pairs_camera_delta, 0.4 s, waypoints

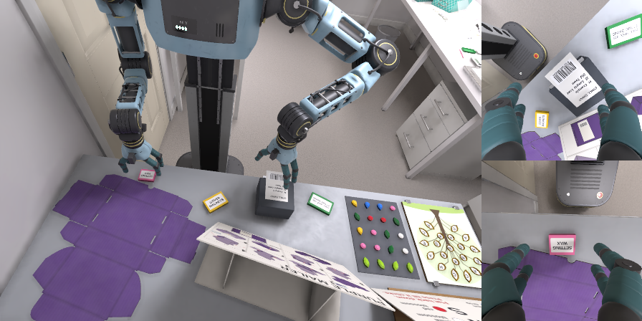R -332 22 853, -10 58 81, 99 10 6, 93, tips 19 -54 131, 19 55 132, -19 55 132, -19 -55 132. L 113 25 806, -10 58 81, 65 66 -38, 112, tips 19 66 131, 19 -66 131, -19 -66 131, -19 66 131. Base. Camera 1582, 10 -58 -81

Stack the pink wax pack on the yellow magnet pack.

R: position x=-1 y=+9 z=+13 rotation rx=-0.1 ry=+0.1 rz=+0.0 grip=-9 thumb thumb_x=+0 thumb_y=+5 thumb_z=+0 index index_x=+0 index_y=-6 index_z=+0 middle middle_x=+0 middle_y=-6 middle_z=+0 ring ring_x=+0 ring_y=+6 ring_z=+0 | L: position x=+0 y=+0 z=+0 thumb thumb_x=+0 thumb_y=+0 thumb_z=+0 ring ring_x=+0 ring_y=+0 ring_z=+0 | base forward=+0 left=+0 turn_left=+0.0
